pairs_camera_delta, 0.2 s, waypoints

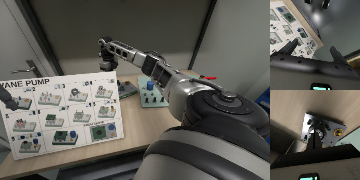R -153 -77 628, -1 81 59, 49 -52 71, 3. L -309 60 173, 0 81 59, -62 46 -64, 110. Base. Head -52 36. Camera 438, 0 -81 -59

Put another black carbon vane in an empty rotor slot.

R: position x=+0 y=+3 z=+2 grip=-3 | base forward=+0 left=+0 turn_left=+0.0 | head pan=+0.1 tilt=+0.0
